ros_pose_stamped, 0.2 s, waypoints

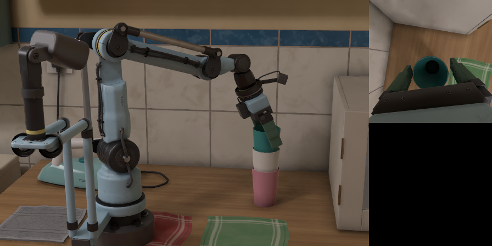R 336 242 188, 37 14 -92, 36 -93 0, 94. Camera 382 -1296 671, -16 95 -28, 99 17 -1
pose: {position: {x: 0.3364, y: 0.2421, z: 0.1876}, orientation: {x: -0.963, y: -0.177, z: -0.200, w: 0.036}}
gripper: {position: 0.0940}

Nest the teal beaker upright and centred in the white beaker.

pose: {position: {x: 0.3358, y: 0.2420, z: 0.1891}, orientation: {x: -0.963, y: -0.177, z: -0.200, w: 0.036}}
